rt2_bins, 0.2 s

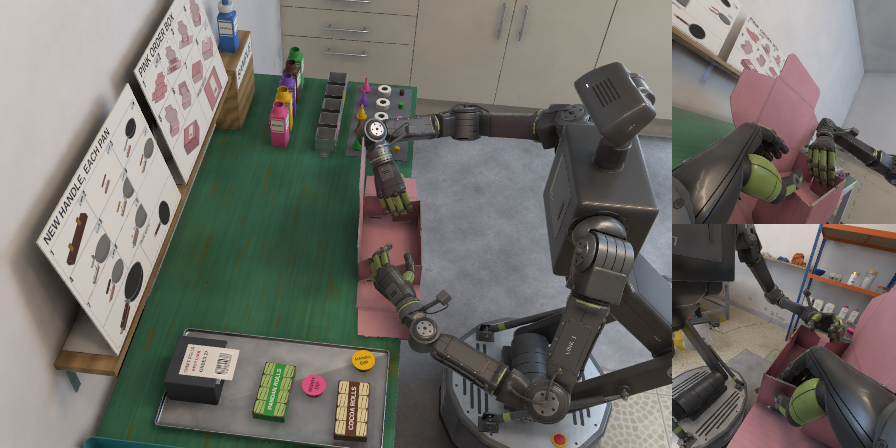R 440 -111 853, -44 10 -89, -16 97 19, 0, tips 16 39 121, 20 52 123, 4 53 123, -12 56 121, -28 58 109. L 456 92 885, -6 -98 -19, -87 15 -47, 33, tips 26 -29 123, 21 -77 125, 4 -77 125, -12 -79 121, -27 -80 109. Base. Camera 495 1230 2160, 7 -69 -72, -99 -12 2

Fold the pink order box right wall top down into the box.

0 126 125 125 128 138 136 255 128 128 128 128 126 127 128 127 128 128 125 128 128 124 128 128 128 128 128 128 128 135 128 128 128 128 128 128 128 128 128 128 128 128 128 128 128 128 128 128
